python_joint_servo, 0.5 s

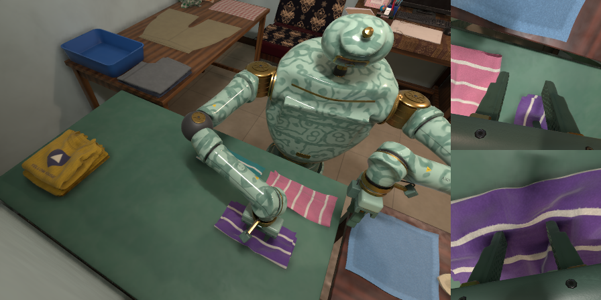R joints 108 27 -102 94 -119 94 50, 557 -112 774, 1 0 -100, -20 -98 0, 49. L joints 110 36 -78 121 131 -123 30, 483 125 911, 18 0 -98, 98 -12 18, 41. Torso joints 168. Base. Camera 879 -147 1541, -62 -17 -77, -30 95 3
right.servo_j([1.877, 0.477, -1.773, 1.638, -2.076, 1.634, 0.872])
right.gripper.move(0.049)
left.servo_j([1.912, 0.635, -1.365, 2.107, 2.284, -2.152, 0.517])
left.gripper.move(0.041)
torso.move(0.168)
base.move(0.000, 0.000, 0.000)

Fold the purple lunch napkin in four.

right.servo_j([1.913, 0.486, -1.763, 1.666, -2.060, 1.666, 0.870])
right.gripper.move(0.070)
